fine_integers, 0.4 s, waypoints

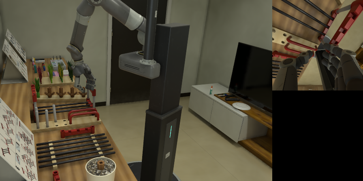R 394 212 217, -12 -20 -97, -2 -98 21, 32, tips 0 -28 176, 30 26 178, 0 26 178, -30 26 178. Base. Camera -872 1225 846, 59 -72 -36, -75 -65 6
39401,21176,21687,29292,-499,-1733,3156,0,-2836,17555,3034,2611,17818,0,2650,17818,-3034,2641,17818,0,0,0

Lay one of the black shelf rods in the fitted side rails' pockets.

31912,31215,19062,29881,6268,-1949,3171,0,-2764,17549,3034,2607,17810,0,2599,17808,-3034,2591,17808,-1,0,1
